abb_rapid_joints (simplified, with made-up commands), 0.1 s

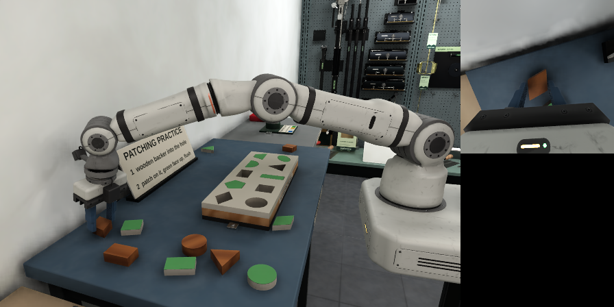R joints -25 68 38 -9 65 42, 788 301 28, 20 -5 -98, -25 -97 0, 43. Torso joints 572. Base. Camera 294 863 420, 27 -91 -32, -96 -28 -1
MoveAbsJ [-24.7,68.0,38.3,-8.5,64.7,42.3], v10, fine, tool0;
g_MoveTo 43.3;
Set_torso [571.6];
Set_base [0.0,0.0,0.0];

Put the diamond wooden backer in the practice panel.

g_MoveTo 41.3;
Set_base [0.2,0.0,0.0];
